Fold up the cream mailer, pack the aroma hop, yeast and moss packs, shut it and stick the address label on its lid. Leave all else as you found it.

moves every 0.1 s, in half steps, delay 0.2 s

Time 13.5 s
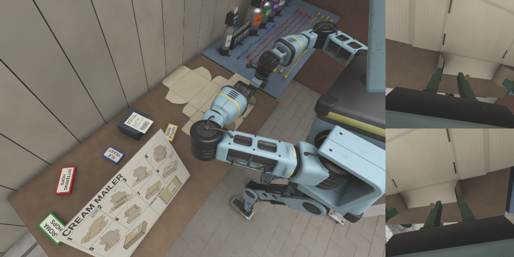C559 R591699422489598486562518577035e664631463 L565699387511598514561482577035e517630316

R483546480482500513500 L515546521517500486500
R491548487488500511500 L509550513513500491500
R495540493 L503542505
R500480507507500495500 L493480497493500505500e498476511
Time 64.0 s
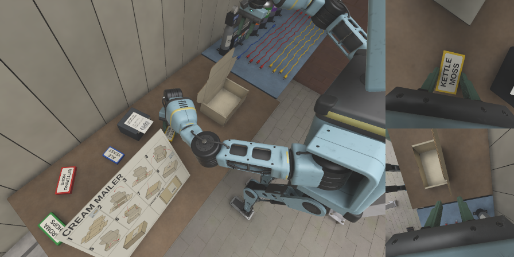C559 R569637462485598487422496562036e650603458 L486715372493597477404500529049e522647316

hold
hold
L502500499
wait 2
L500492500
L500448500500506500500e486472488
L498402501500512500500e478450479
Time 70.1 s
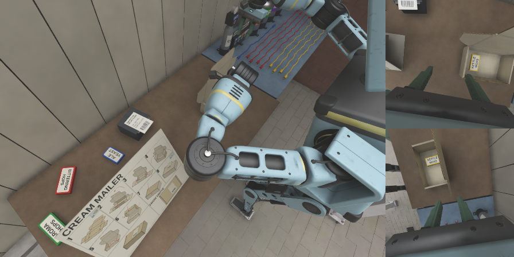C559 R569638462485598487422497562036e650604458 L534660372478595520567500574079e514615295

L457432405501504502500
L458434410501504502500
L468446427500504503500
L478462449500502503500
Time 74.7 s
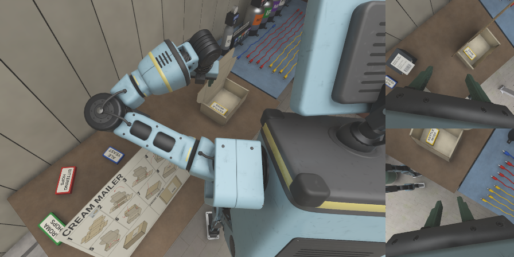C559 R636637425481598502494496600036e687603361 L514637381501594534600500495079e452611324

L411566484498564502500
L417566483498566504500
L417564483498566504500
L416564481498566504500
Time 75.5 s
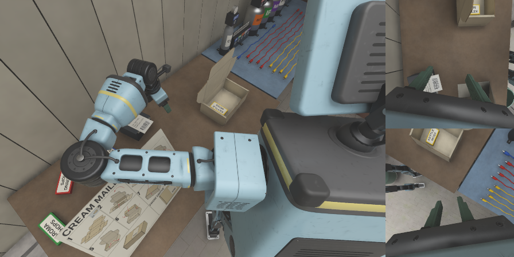C559 R636637425481598502494496600036e687603361 L478665374524596518554502416079e445618290

L401564451498566504500
L401558443498562504500
L402552435498558504500
L405548428500552504500
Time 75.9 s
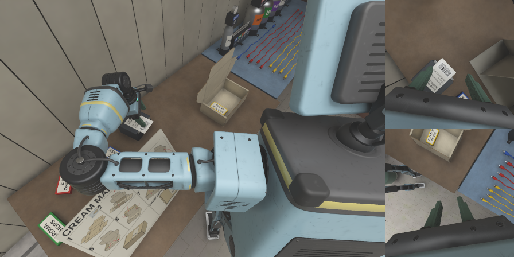C559 R636637425481598502494496600036e687603361 L457679366527596504506502400079e445619287

L408544422500544502500e503502474
L410542422500538502500e502506478
L426534438500530502500
L448524458500522502500
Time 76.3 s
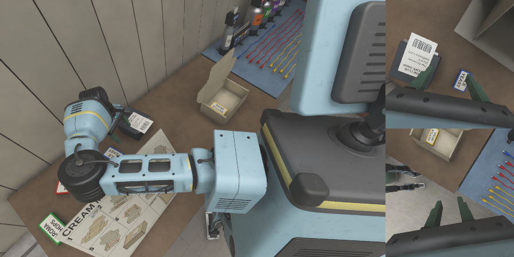C559 R636637425481598502494496600036e687604361 L436690351524597493468501405079e445618283

L472514477498512502500
L489506493
L498502500500502500500
L500500500
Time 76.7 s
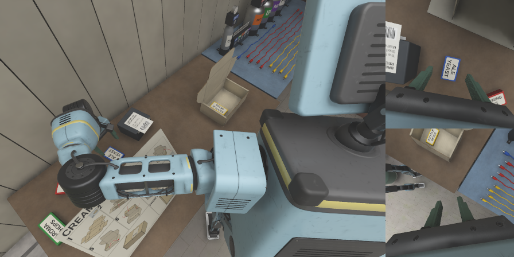C559 R636637425481598502494496600036e687604361 L424696340522597488453500412079e446619282

hold
hold
L498534498
L495570493
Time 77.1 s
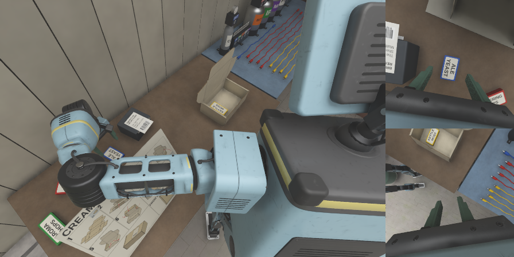C559 R636637425481598502494496600036e687604361 L423696340522597488452500412079e446619282

L493584493
L494578495500500502500
L498554498
L500530500
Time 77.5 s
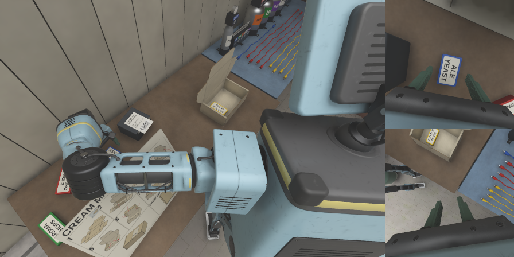C559 R636637425481598502494496600036e687604361 L422710339522597488452500412079e445620286

L500512500
hold
hold
L500500500500500500473
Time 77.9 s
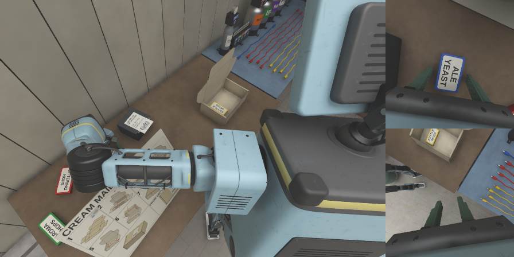C559 R636637425481598502494496600036e687604361 L422716339521597488452500412079e445621291

hold
hold
hold
hold
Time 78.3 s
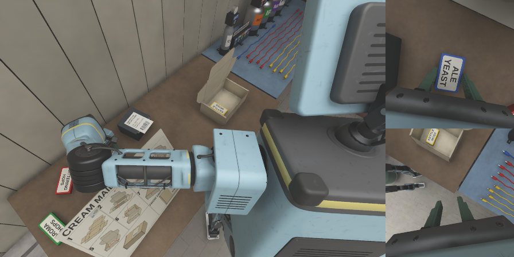C559 R636637425481598502494496600036e687604361 L422716339521597488452500412054e445621291

hold
L504454502498500504500
L508408505495500510500
L515394510490498519500e503486456
L526400519485496531500e503490474
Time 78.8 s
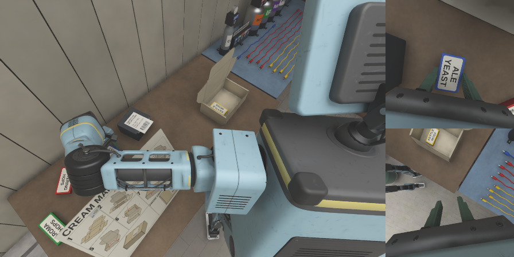C559 R636637425481598502494497600036e687604361 L423710340519597487452498412054e445620289

L529402527480496536500e500494498
L529406525478496538500
L526422523482498532500
L519448512488498523500
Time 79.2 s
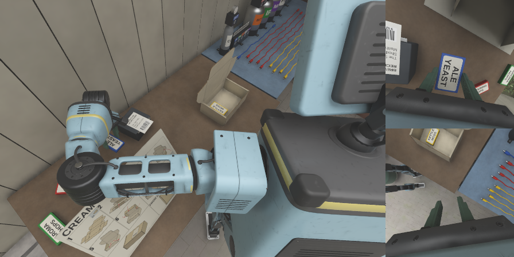C559 R636637425481598502494497600036e686604361 L428687343497597476457477413054e445618282

L511472507493498511500
L504490502
hold
L500500500
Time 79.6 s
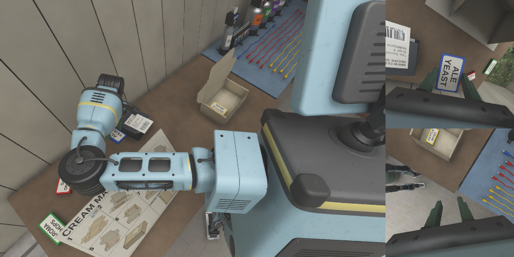C559 R636637425481598502494496600036e686603361 L431677346483593468463464414054e445617287

hold
hold
L550508523504482502500
L597516549508464505500
L616518559510456505500
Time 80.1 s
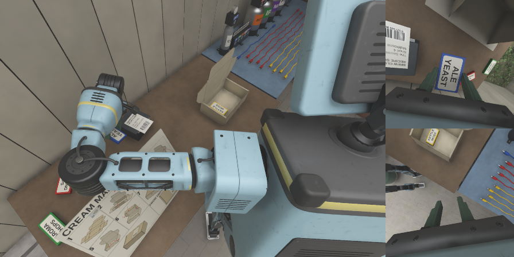C559 R636637425481598502494496600036e686603361 L431677346484593468463464414054e445617287

L617518557510454505500
L617518555512450505500
L615518554513444505500
L617516551515432506500
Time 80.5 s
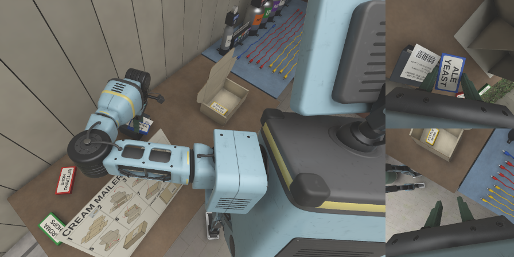C559 R636637425481598502494496600036e686603361 L458681359491595471496470405054e445619298

L620514547515424506500
L619510539517422508500
L615508532517424508500e515502552
L604504525517424506500e515502546
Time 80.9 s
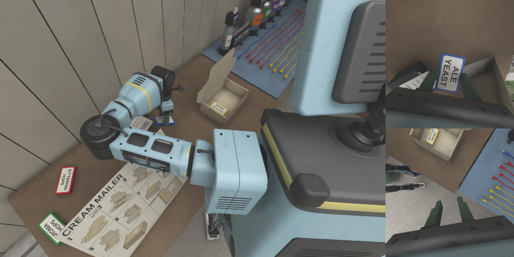C559 R636637425481598502494496600036e686603361 L484685369499598479546482413054e447622311

L592502520517424506500e514506540
L587502515517424506500e518508542
L585500515517424508500e523508551
L586500519517424508500e530510561
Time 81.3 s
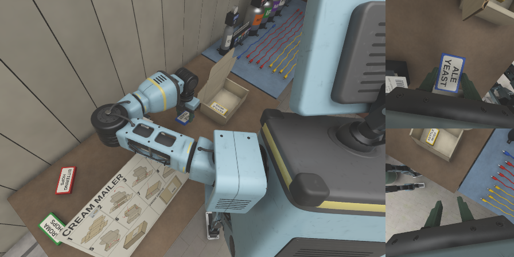C559 R636637425481598502494496600036e686604361 L506686374502600493587494450054e451623322

L592504522515426506500e544512577
L598504529515428506500
L600504547517426506500
L600506565517424506500
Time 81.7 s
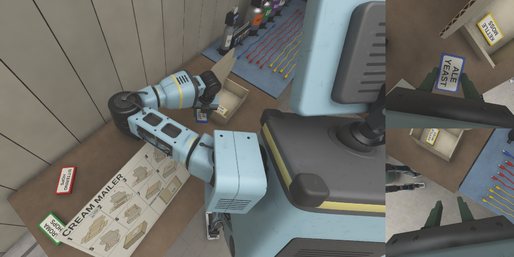C559 R636637425481598502494497600036e686604361 L526686378498600505600502504054e458625336

L590508582515430506500
L578510595513442505500e604510578
L570510602510456503500e602504563
L565510606508468503500e603504553
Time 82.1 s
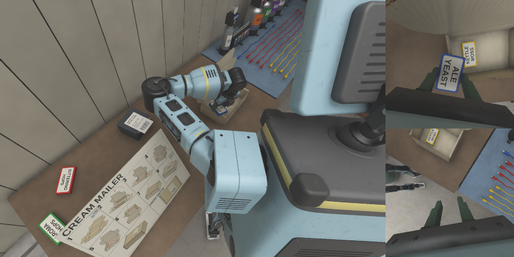C559 R636637425481598502494496600036e686603361 L547688394488598513584503554054e478630357

L565512606506474503500e604506543
L560512599506476501500e603506535
L548508580506482501500
L530516558506488501500
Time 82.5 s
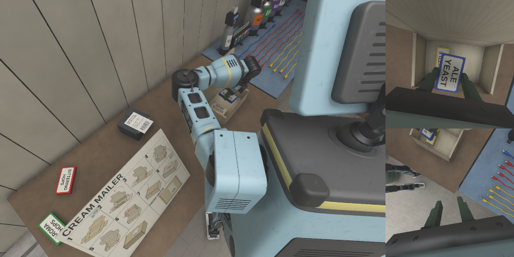C559 R636637425481598502494496600036e686603361 L562690416483598514568502573054e501631370

L506550541504494500500
L489582527
L488596517
L491588509e515538494
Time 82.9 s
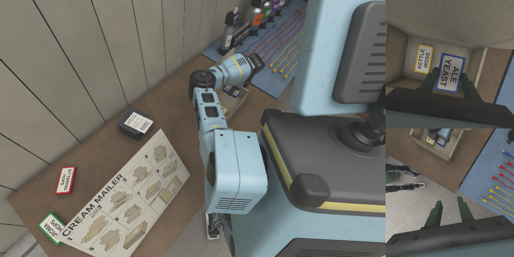C559 R636637425481598502494496600036e686603361 L567698428481597515561500579054e516634373

L496560504
L498528500
L498512500
L498508500500500500515
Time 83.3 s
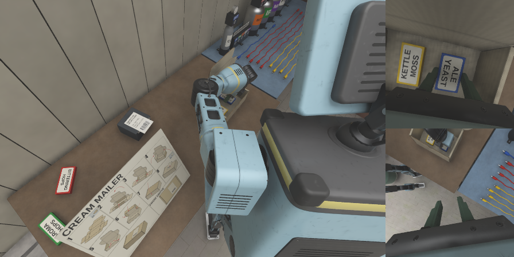C559 R636637425481598502494496600036e686604361 L566713430481597515562500579054e520642372

hold
hold
L500500500
hold
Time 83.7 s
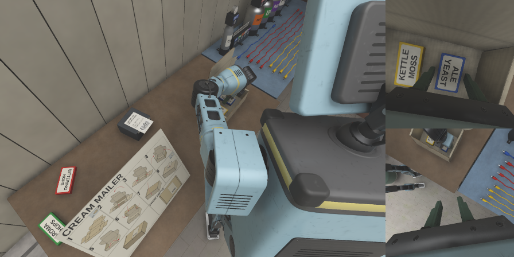C559 R636637425481598502494496600036e686603361 L566715429481597515562500579069e520643371

hold
L500448500
L498396498
L487380487500500498500e457438507
L474396465498500498513e440446500
L452424441496500498500e417464487
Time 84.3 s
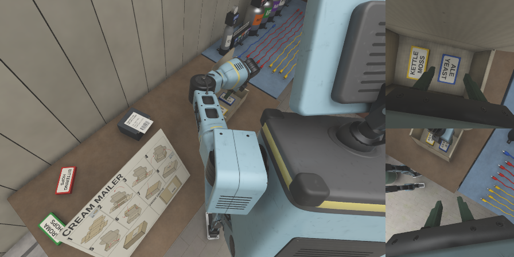C559 R636637425481598502494496600036e686603361 L565700429481597516562499578069e517638372

L436456419496500498500e398482473
L427472408496500498500e394488460
L426476404496500498500e397490451
L426476404494500497500e403490445
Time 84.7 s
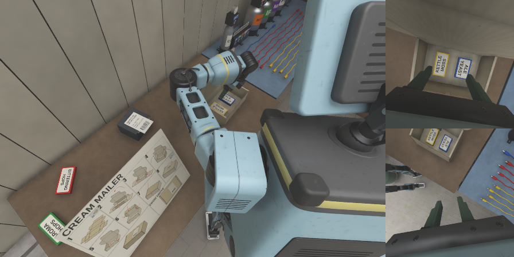C559 R636638425481598502494497600036e687604361 L554686415483598514562499578082e499630369

L424480403494500495500e404490437
L422480405494502495500
L419482407492502495500
L410488416493500493500
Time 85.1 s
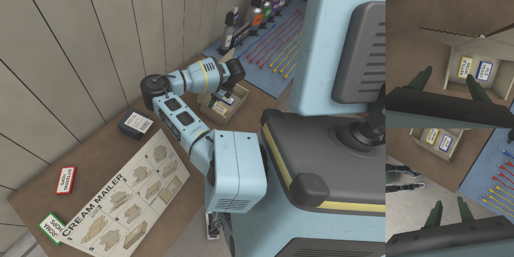C559 R636638425481598502494497600036e687604361 L538681394486598512563499578082e477627357

L401496427493500493500
L391504444491502493500
L386510458491502491500
L385514468491502491500
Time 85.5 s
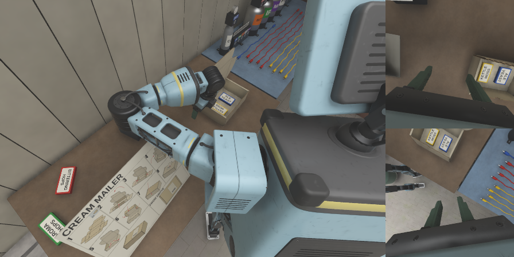C559 R636637425481598502494496600036e687604361 L517679377491599508564500577082e458625336

L384516472491502491500
L382516473491500491500
L384516474491502491500
L384516474491502489500
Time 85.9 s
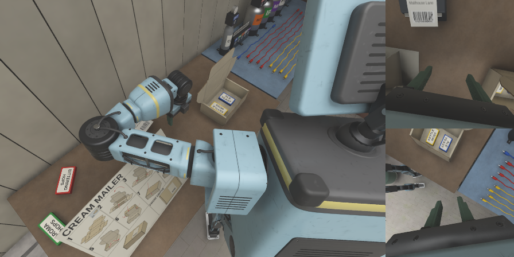C559 R636637425481598502494496600036e687604361 L492682370498600501565500576082e447622311

L384516474491502489500
L384516472493502491500
L385516470493502493500e498498464
L387514462493502493500
